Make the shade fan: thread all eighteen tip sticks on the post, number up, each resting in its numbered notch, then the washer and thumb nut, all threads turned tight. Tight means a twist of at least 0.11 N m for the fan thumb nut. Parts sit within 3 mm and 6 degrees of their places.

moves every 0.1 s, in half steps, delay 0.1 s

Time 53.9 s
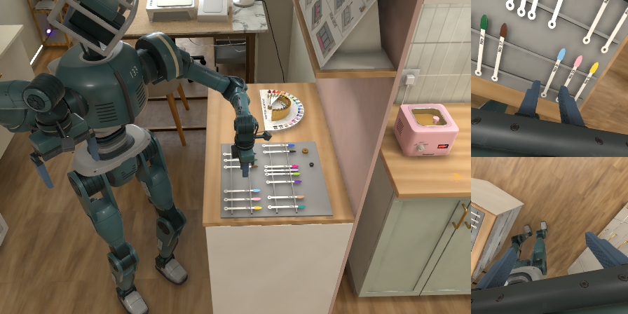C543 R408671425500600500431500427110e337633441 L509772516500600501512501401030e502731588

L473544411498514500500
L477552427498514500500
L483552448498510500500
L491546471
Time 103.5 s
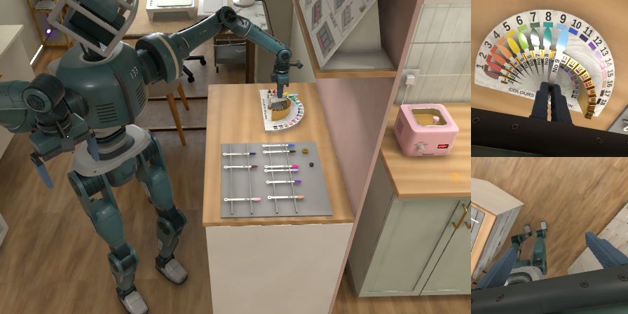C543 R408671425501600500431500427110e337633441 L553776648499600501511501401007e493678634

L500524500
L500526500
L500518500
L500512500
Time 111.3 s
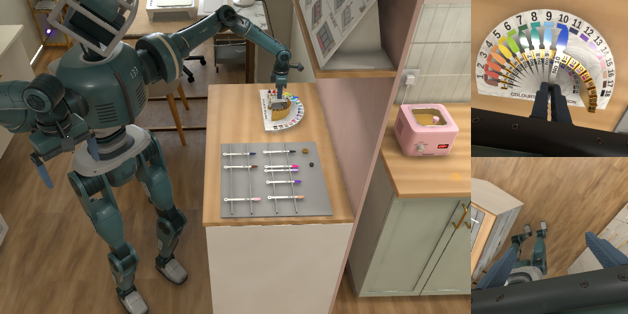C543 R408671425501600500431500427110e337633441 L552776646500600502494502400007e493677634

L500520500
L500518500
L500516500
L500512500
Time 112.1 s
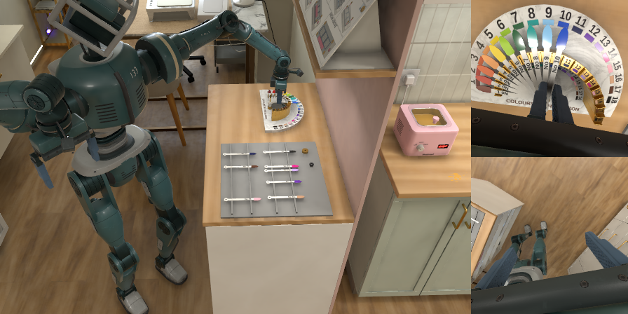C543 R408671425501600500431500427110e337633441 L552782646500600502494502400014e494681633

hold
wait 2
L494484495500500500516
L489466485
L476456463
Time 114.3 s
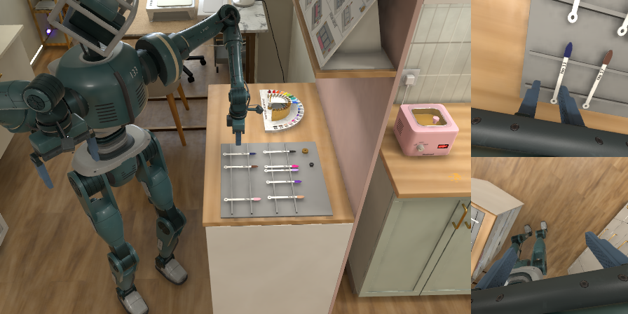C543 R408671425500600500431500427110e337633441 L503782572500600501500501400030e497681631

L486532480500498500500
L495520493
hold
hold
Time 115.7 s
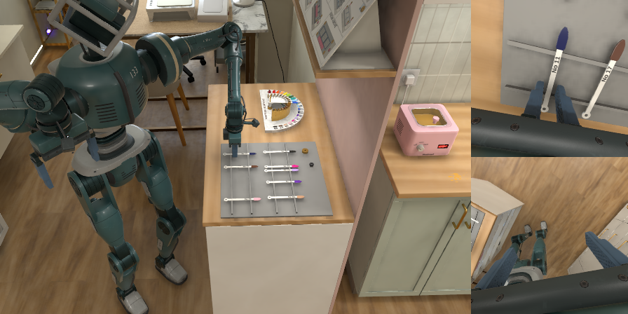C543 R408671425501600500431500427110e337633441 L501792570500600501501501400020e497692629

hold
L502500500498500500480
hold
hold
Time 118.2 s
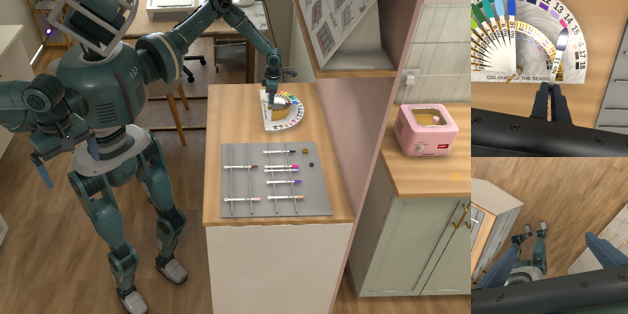C543 R408671425501600500431500427110e337633441 L545771634499600500480500402007e489668635

L537506552502506498500
L523506532502504498500
L510504517
L505504509
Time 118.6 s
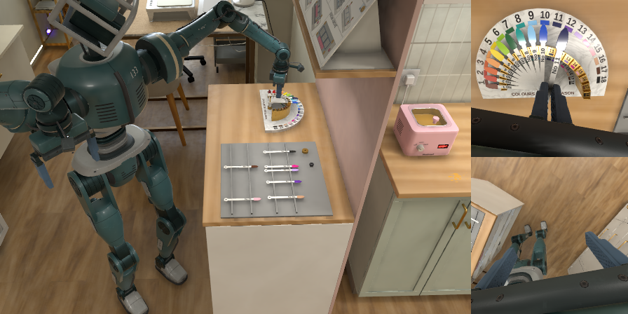C543 R408671425501600500431500427110e337633441 L552772644500600501477501403007e492674634

hold
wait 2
L500500500
L500502500
L500506500
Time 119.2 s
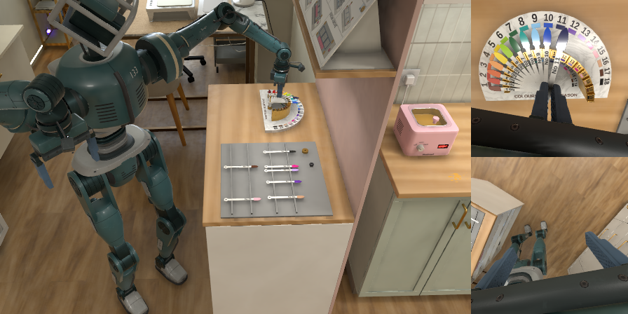C543 R408671425501600500431500427110e337633441 L552772645500600501477501403007e492674634

L500510500
L500512500
L500516500
L500518500
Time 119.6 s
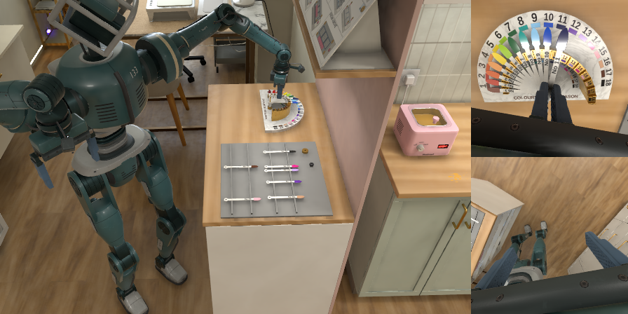C543 R408671425501600500431500427110e337633441 L552775645500600501477501403007e493676634

L500520500
L500520500
L500524500
L500522500
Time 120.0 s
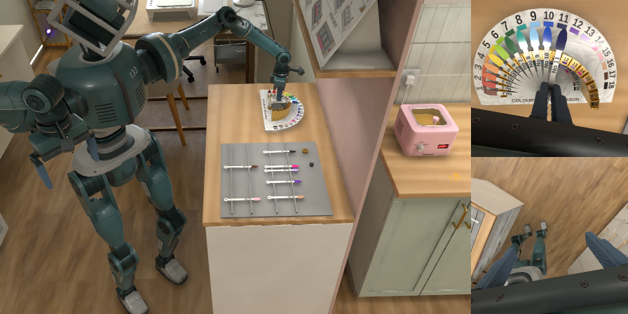C543 R408671425501600500431500427110e337633441 L552778645500600501477501403007e494679633

L500512500
L500506500
L500506500500500502510
L500506500500500502507
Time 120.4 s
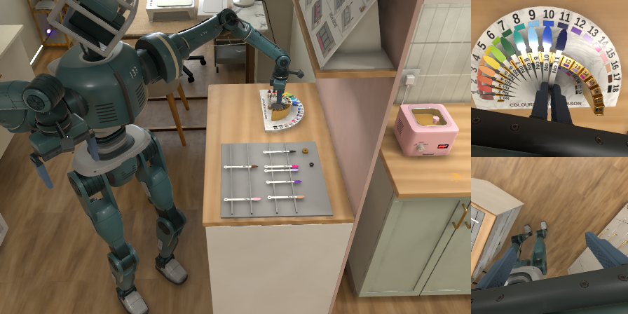C543 R408671425501600500431500427110e337633441 L552780645500600501477501403007e494680633

hold
hold
hold
hold
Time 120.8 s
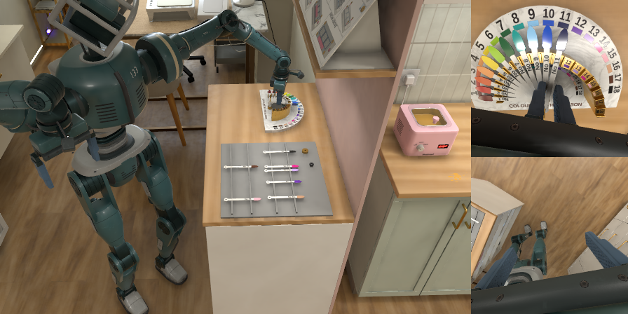C543 R408671425501600500431500427110e337633441 L552781645500600501477501403014e494681633

hold
L499484492500500500516
L498466480
L497458455500498500500
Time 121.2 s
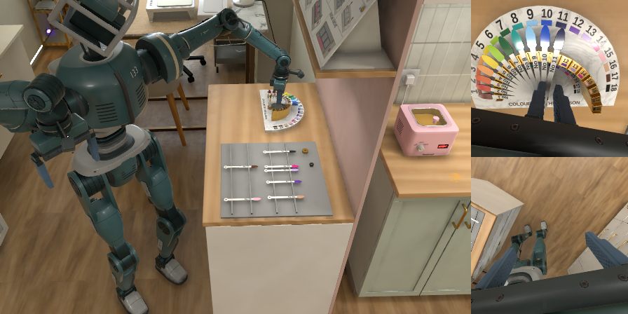C543 R409671425500600500431500427110e337633441 L552778643500600501477501403014e493677634

L493462429500494500500
L491472409500494500500
L490482396500494500500
L491492395500492500500
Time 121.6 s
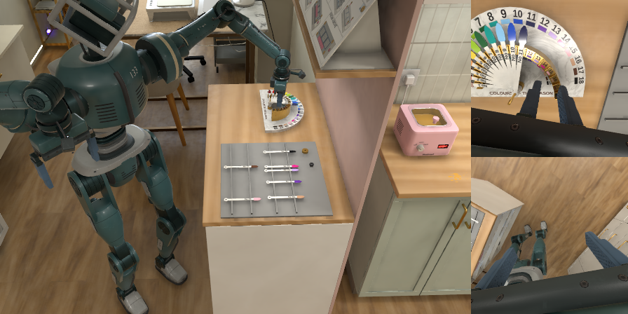C543 R408671425500600500431500427110e337633441 L551771624500600501481501402030e491672634

L491498393500492500500
L491502393498494500500
L491502393498494500500
L491500393500492502500
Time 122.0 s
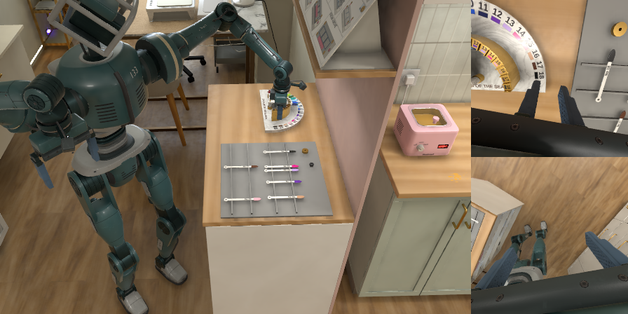C543 R408671425500600500431500427110e337633441 L549771600501600501486501401030e494676632

L491500393500492500500
L491500391500492500500
L491500393500492500500
L491504393498494500500
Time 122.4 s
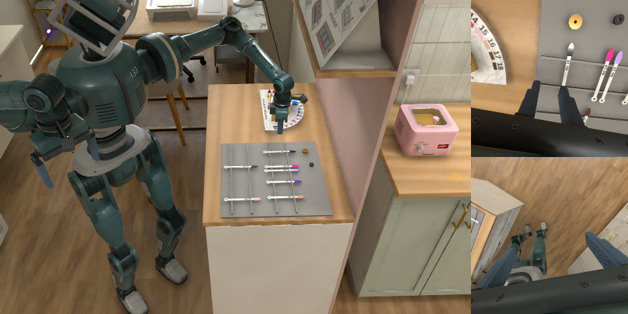C543 R408671425500600500431500427110e337633441 L547771576500600501492501400030e499690627

L491508393498494500500
L491512393500494500500
L491518395500494500500
L491524395500494500500
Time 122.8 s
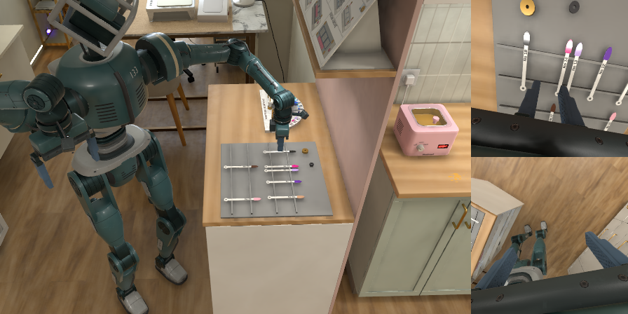C543 R408671425500600500431500427110e337633441 L545774552500600500496500400030e505707614

L490530398500494500500
L491538411500494498500
L493542427500494498500
L497540453e502522456
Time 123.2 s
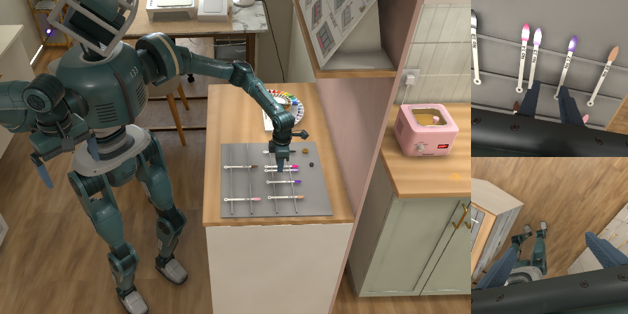C543 R408671425500600500431500427110e337633441 L543782533501600501501501400030e507719598

L498532478
L499520494
hold
hold
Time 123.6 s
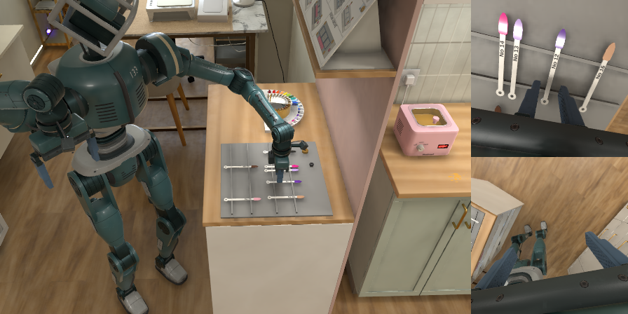C543 R408671425500600500431500427110e337633441 L543786530501600501501501400030e507720594

hold
L500508500500500500490
L500516500
L500520500
L500520500
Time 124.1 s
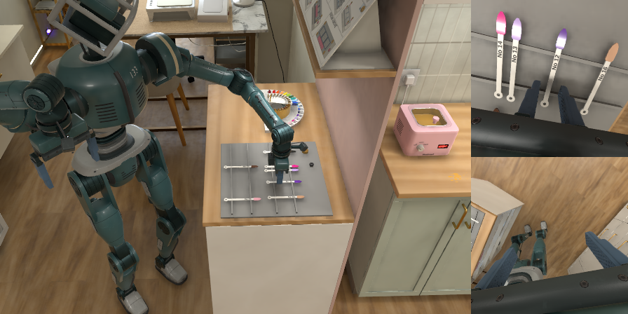C543 R408671425501600500431500427110e337633441 L543789530501600501501501400030e507721594

L500518500
L500512500
L500506500
L500504500
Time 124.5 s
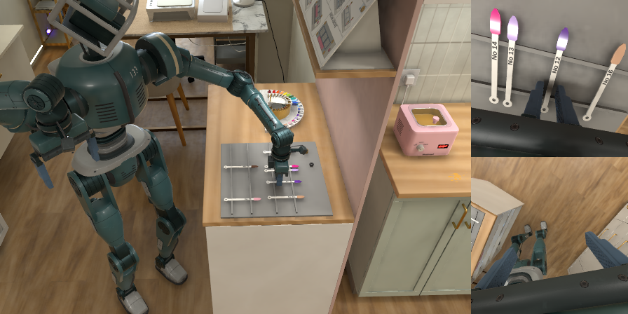C543 R408671425501600500431500427110e337633441 L543792530501600501501501400020e507722593

hold
hold
L500498500500500502480
hold
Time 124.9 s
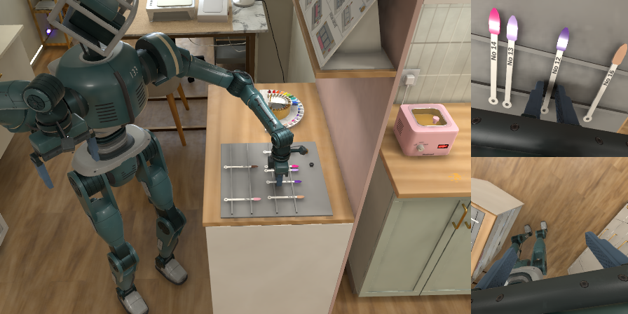C543 R408671425501600500431500427110e337633441 L543792530501600501501501400019e507723593

hold
hold
hold
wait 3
L502484504
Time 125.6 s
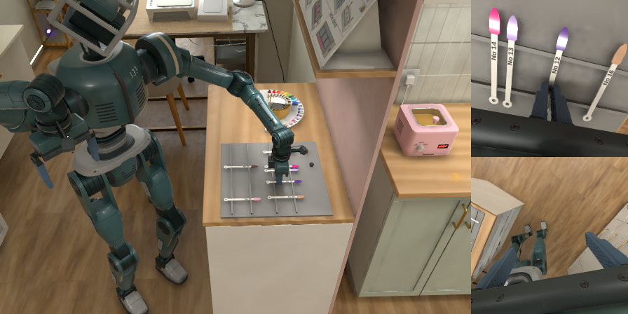C543 R408671425501600500431500427110e337633441 L543792530500600501501501400007e507723593

L501466512500502500500
L503452534500504500500
L504446559500506500500
L506448579500508500500
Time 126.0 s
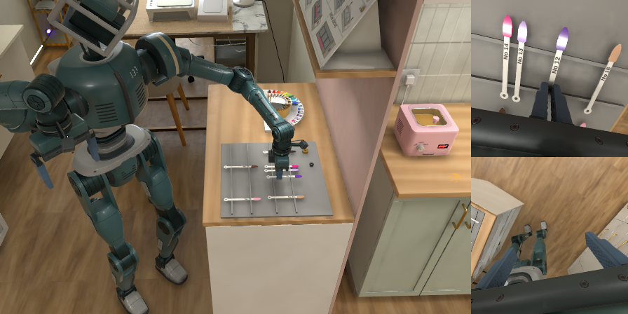C543 R408671425500600500431500427110e337633441 L544784535501600501499501400007e507717601

L507456593500510500500
L508466599500510502500
L510472600500512502500
L510476602500512500500
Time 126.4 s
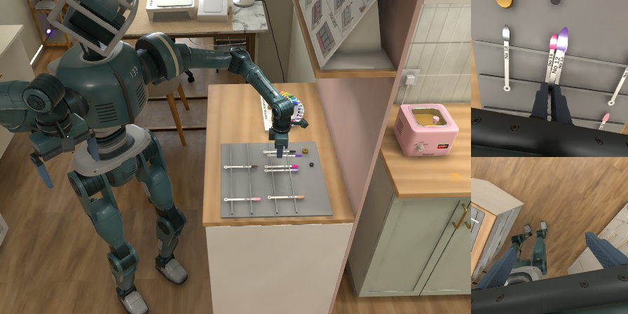C543 R408671425501600500431500427110e337633441 L545775556500600500492500400007e503704618

L508482603500510500500
L508486603500510500500
L510490604502512500500
L509492605502512502500
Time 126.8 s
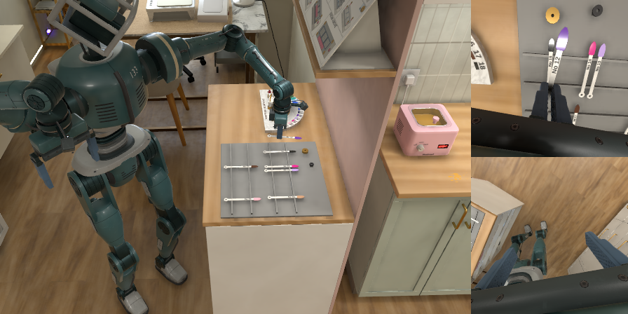C543 R408671425501600500431500427110e337633441 L547771578501600500483501401007e498686629

L509496605500510502500
L509498605500510500500e478446516
L509500605500512500500
L509502605500512500500
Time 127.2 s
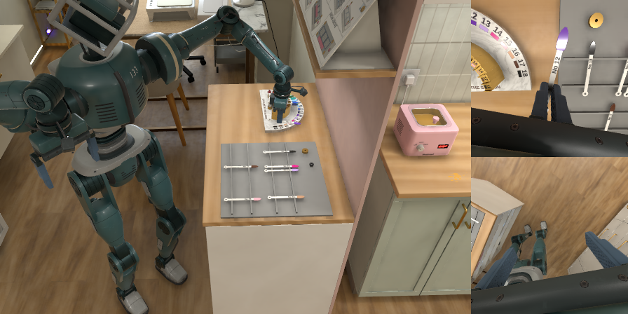C543 R408671425501600500431500427110e337633441 L549770602500600501475501403007e493674633

L507502605502512500500
L507502605502512500500
L508504601500512500500
L508504595500510498500
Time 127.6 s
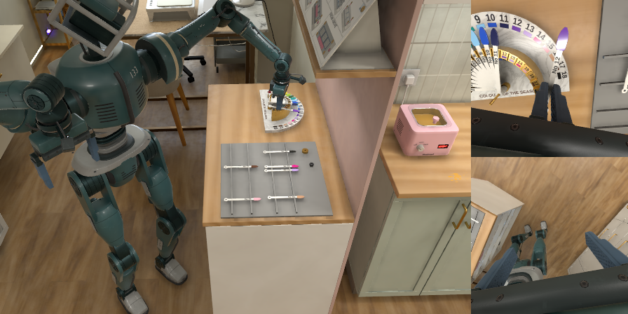C543 R408671425501600500431500427110e337633441 L550771625499600501466501406007e491671634

L507506585502510500500
L506506561502508500500
L502506536
L500504518500502500500
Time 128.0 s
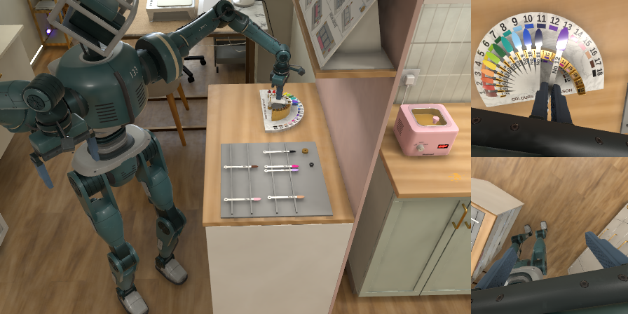C543 R408671425501600500431500427110e337633441 L552772641500600501461501408007e491673634

L501502508
hold
hold
hold
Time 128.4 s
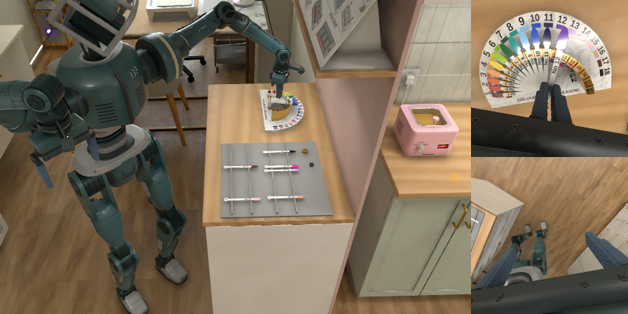C543 R408671425501600500431500427110e337633441 L552772643500600501460501408007e492673634

L500502500
L500504502
L500506502
L500508500
L500512500
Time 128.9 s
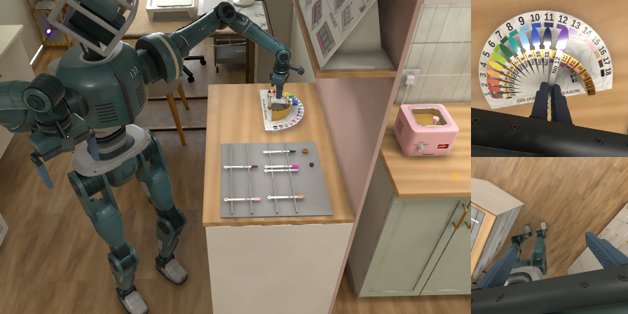C543 R408671425501600500431500427110e337633441 L552773643500600501460501408007e492674634

L500514500
L500518500
L498520500
L500518500
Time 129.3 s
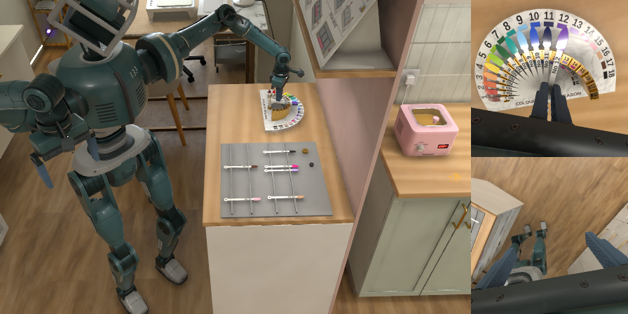C543 R408671425500600500431500427110e337633441 L551777643499600501460501408007e493677634

L500514500
L500514500
L500510500
L500506500
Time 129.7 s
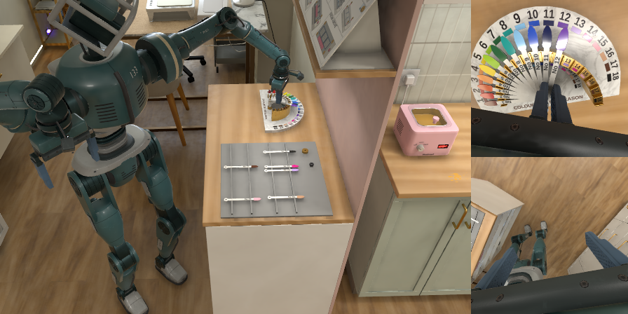C543 R408671425501600500431500427110e337633441 L552780643500600501460501408007e494679633

L500504500500500500510
L500502500500500500507
hold
L500500500
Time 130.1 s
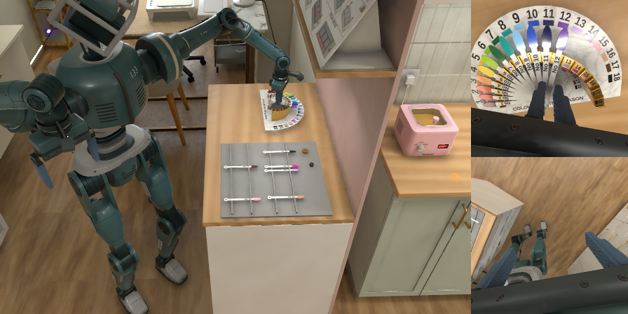C543 R408671425501600500431500427110e337633441 L552780643500600501460501408014e494679633

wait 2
L500484498500500500516
L499468490
L496464463500496500500
L493470431500492500500
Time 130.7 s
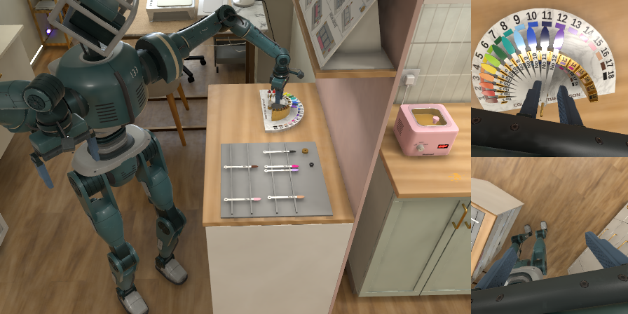C543 R408671425501600500431500427110e337633441 L551775639500600501461501408030e492675634

L491478411500488500500
L490486400500486500500
L490490396500486500500
L490492396500488500500
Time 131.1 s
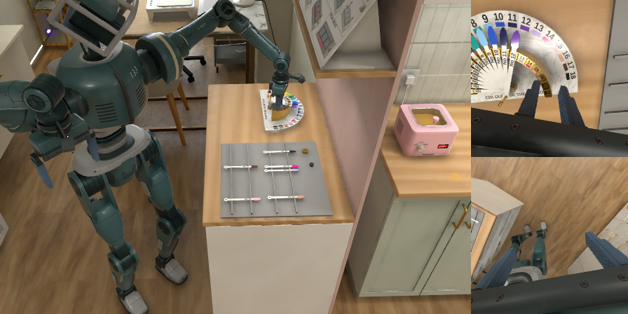C543 R408671425500600500431500427110e337633441 L549771618500600502470502405030e492671634

L488498396498488500500
L489500396498486500500
L490500396500486500500
L490502396500486500500
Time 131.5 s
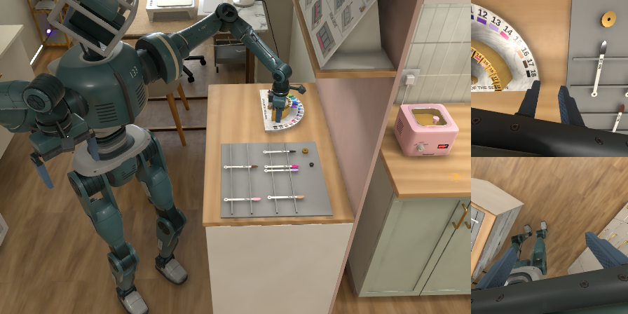C543 R408671425500600500431500427110e337633441 L547771595500600501479502402030e495677632

L490504396498486500500
L488508396498486500500
L489514396500486500500
L490518396500488500500
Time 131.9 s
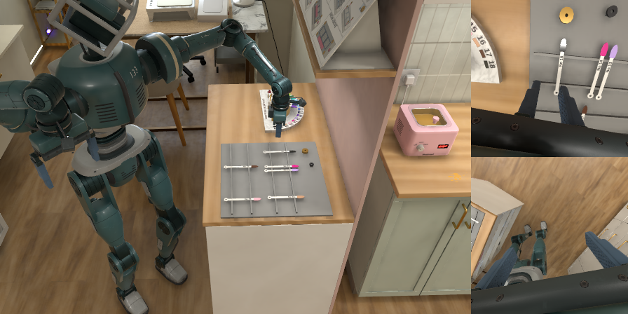C543 R408671425501600500431500427110e337633441 L545773572501600501490501401030e500693626

L490524400500488500500
L490530402500488500500
L491538415498488500500
L493542431498492498500
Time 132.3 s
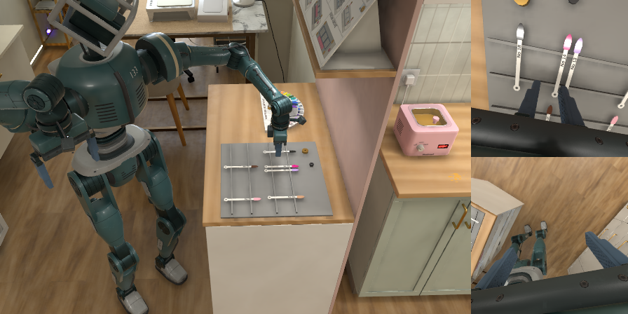C543 R408671425500600500431500427110e337633441 L543780551500600501499501400030e504710613

L496538459500496498500
L498530480500498500500
L499518494
hold
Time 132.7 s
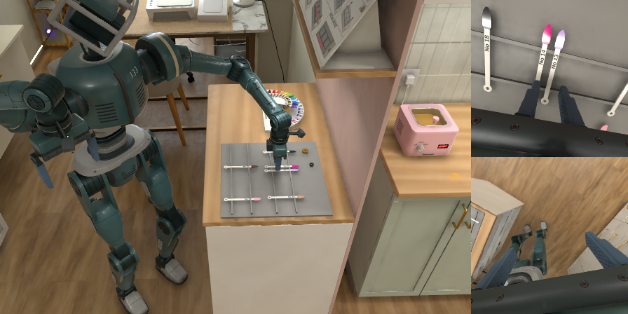C543 R408671425501600500431500427110e337633441 L543786545501600501501501400030e505716608

hold
hold
L500500500500500500483
L500504500
L500508500
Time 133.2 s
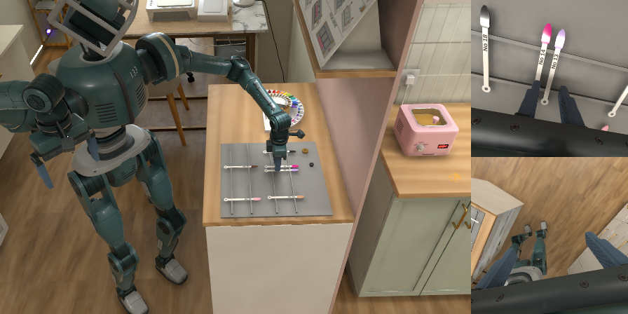C543 R408671425501600500431500427110e337633441 L543786545501600501501501400022e505716608

L500510500
L500512498
L500512498
L500512500
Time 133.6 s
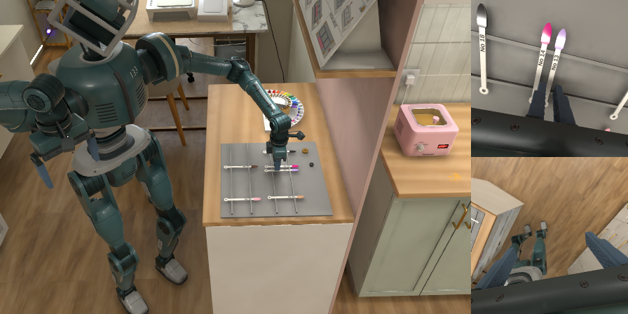C543 R408671425501600500431500427110e337633441 L543789545501600501501501400013e504717607

L500510500
L500508500
L500506500
L500506500
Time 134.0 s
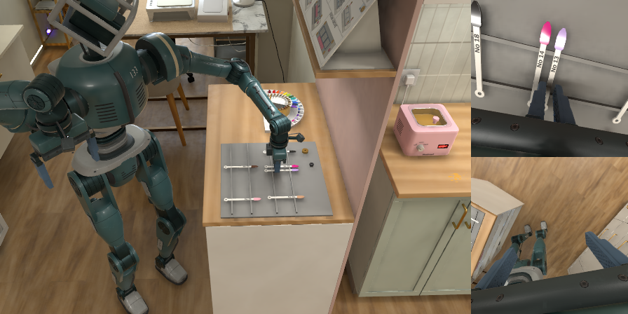C543 R408671425501600500431500427110e337633441 L543791545501600501501501400013e504718607

L500506500
L500504500
L500504500
hold
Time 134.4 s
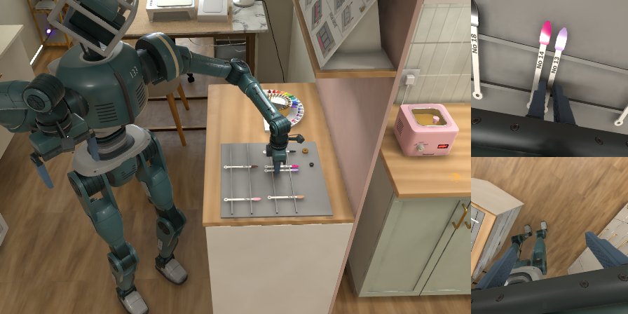C543 R408671425501600500431500427110e337633441 L543792545501600501501501400013e504718607

hold
hold
L500500500500498500487
hold
hold
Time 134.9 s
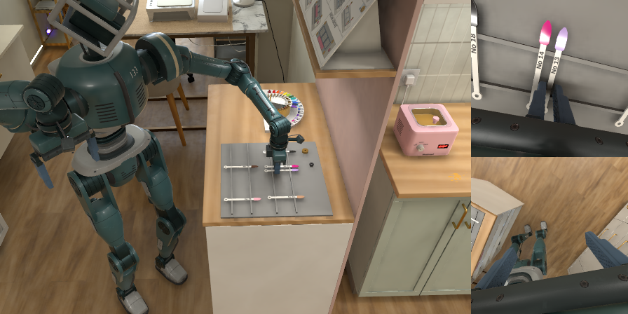C543 R408671425501600500431500427110e337633441 L543792545501600501502501400008e504718607

hold
hold
hold
L499482506500502500500
L500464516500504500500e504470522
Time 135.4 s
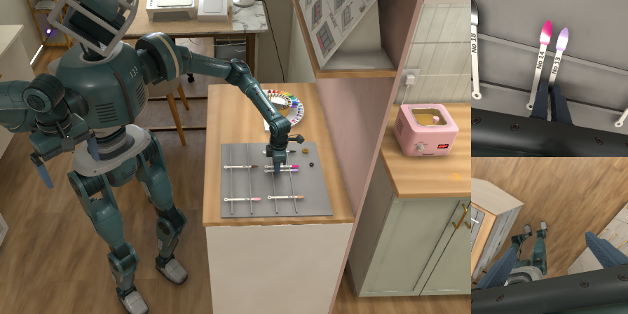C543 R409671425500600500431500427110e337633441 L542791546501600501502501400007e504718607

L504448539500508500500
L508442563500512500500
L507448585500514502500
L508456597500516502500
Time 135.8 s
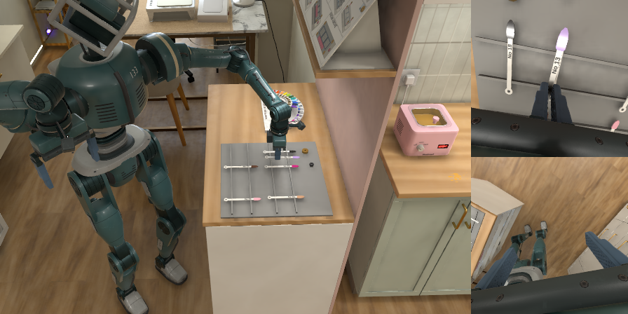C543 R408671425501600500431500427110e337633441 L544779559501600501493501400007e503705618

L510464604500518500500
L511472606500520500500
L511478608500520500500
L511482610502520500500
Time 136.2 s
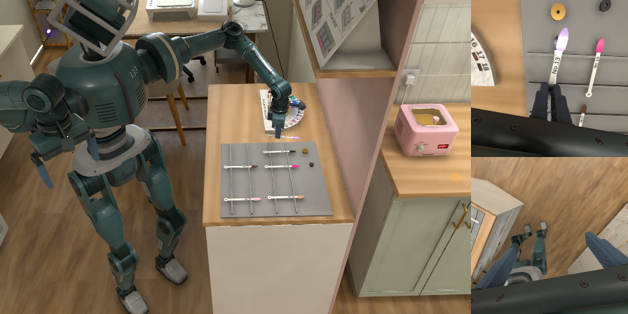C543 R408671425501600500431500427110e337633441 L546772582501600500479501402007e498685630

L511488610502520500500
L511492610500520502500
L511496612500520500500
L511500610500520500500
